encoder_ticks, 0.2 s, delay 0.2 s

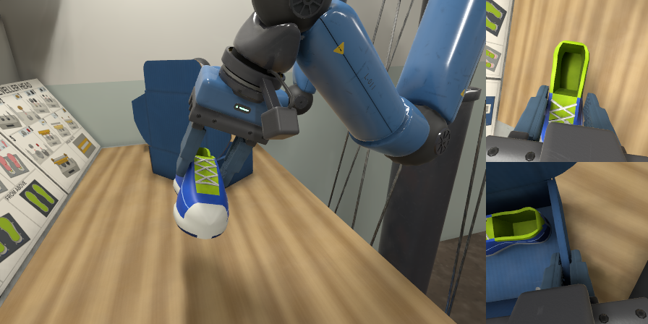R joints 12 9 106 20 -95 -43, 552 -239 79, 38 27 -88, 59 -80 1, 13. L joints 18 15 117 27 -112 -96, 537 263 182, 38 -32 -87, -92 -2 -40, 48. Torso joints 726. Base. Camera 576 614 322, -23 -91 -35, -96 26 -3
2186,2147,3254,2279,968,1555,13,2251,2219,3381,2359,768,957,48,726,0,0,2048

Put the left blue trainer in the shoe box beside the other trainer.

2057,2130,3275,2153,1040,1834,0,2251,2219,3381,2358,768,957,39,726,0,0,2048
